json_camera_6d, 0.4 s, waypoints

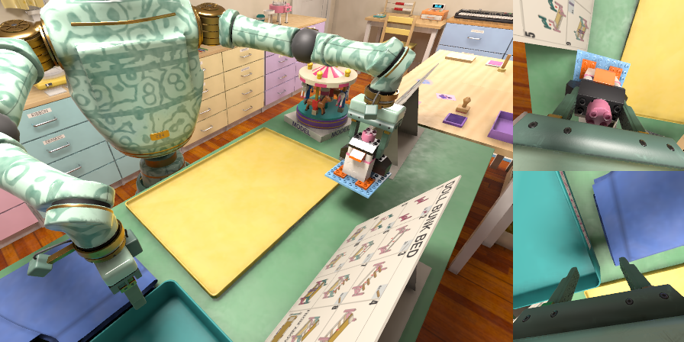R -238 213 516, 2 78 63, -68 -45 58, 74. L 274 -60 695, 1 78 62, -72 -43 55, 64. Base. Camera 598, -1 -78 -62
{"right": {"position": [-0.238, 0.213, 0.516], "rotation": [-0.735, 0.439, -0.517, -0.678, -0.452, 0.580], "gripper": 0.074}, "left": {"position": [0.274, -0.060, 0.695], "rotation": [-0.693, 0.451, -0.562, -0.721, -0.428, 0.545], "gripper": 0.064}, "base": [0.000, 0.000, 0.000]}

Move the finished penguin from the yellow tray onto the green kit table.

{"right": {"position": [-0.238, 0.213, 0.516], "rotation": [-0.735, 0.439, -0.517, -0.678, -0.452, 0.580], "gripper": 0.074}, "left": {"position": [0.290, -0.038, 0.719], "rotation": [-0.688, 0.450, -0.569, -0.726, -0.420, 0.544], "gripper": 0.053}, "base": [0.000, 0.000, 0.000]}
